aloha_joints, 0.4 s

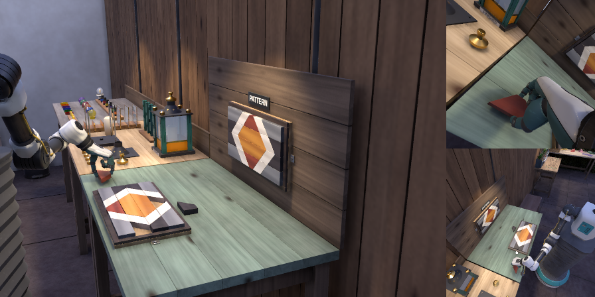R joints 31 -3 59 -39 -77 72, 566 -302 34, 1 -2 -100, 40 -92 2, 28, tips 15 16 124, 16 75 125, 7 43 71, -10 40 63, -21 39 56. Torso joints 460. Base. Camera -1192 -745 622, 96 -2 -27, -3 -100 -1
[0.533, -0.051, 1.035, -0.681, -1.336, 1.263, 0.29, 0.015, 0.016, 0.124, 0.016, 0.075, 0.125, 0.007, 0.043, 0.071, -0.010, 0.040, 0.063, -0.021, 0.039, 0.056, 0.460, 0.000, 0.000, 0.000]

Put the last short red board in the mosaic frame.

[0.503, -0.034, 1.193, -0.634, -1.399, 1.129, 0.13, 0.017, 0.039, 0.120, 0.017, 0.053, 0.120, 0.007, 0.043, 0.067, -0.010, 0.040, 0.059, -0.021, 0.040, 0.054, 0.460, 0.000, 0.000, 0.000]
